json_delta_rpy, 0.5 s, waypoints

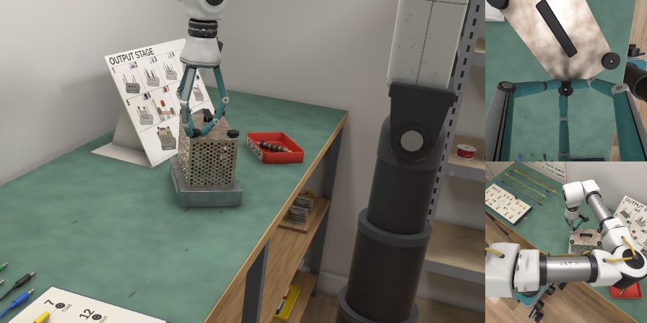R 446 -183 173, 0 0 -100, -84 54 0, 19, tips 0 -16 197, 12 8 198, -17 4 198. Base. Camera 8 906 560, 27 -89 -36, -94 -32 9

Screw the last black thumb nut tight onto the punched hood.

{"arm": {"position": {"x": -2.0, "y": 0.8, "z": 0.7}, "rotation": {"roll": -0.2, "pitch": 0.4, "yaw": -70.0}, "grip": 0.02, "thumb": {"thumb_x": 0.0, "thumb_y": 15.6, "thumb_z": -5.2}, "index": {"index_x": -21.5, "index_y": -10.7, "index_z": -9.0}, "middle": {"middle_x": 27.5, "middle_y": -7.7, "middle_z": -10.8}}, "base": {"forward": 0.0, "left": 0.1, "turn_left": 0.0}}
